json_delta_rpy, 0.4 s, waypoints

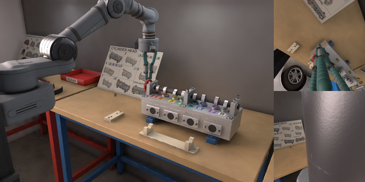R 684 -112 999, -1 0 -100, 100 -1 -1, 12. Base. Camera -325 -783 1359, 76 56 -34, 59 -81 0

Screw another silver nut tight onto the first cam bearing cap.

{"arm": {"position": {"x": -16.8, "y": -54.2, "z": 29.2}, "rotation": {"roll": 0.2, "pitch": 0.6, "yaw": 27.1}, "grip": 0.05}}
